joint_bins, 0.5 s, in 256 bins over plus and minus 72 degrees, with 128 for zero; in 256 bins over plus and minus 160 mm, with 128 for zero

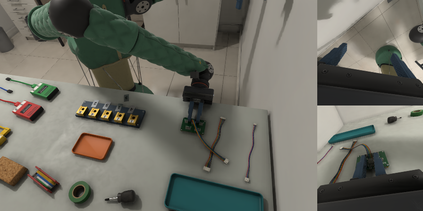R joints 115 -13 -130 91 65 -105 -40, 793 157 27, 74 -64 -22, -66 -76 0, 19. L joints 157 75 -133 112 112 -105 34, 584 529 267, 0 0 -100, 0 -100 0, 110. Torso joints 444. Camera 1154 -82 623, -62 20 -76, 42 90 -11

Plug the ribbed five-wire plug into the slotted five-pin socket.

129 129 129 129 128 128 127 44 128 128 128 128 128 128 128 255 128
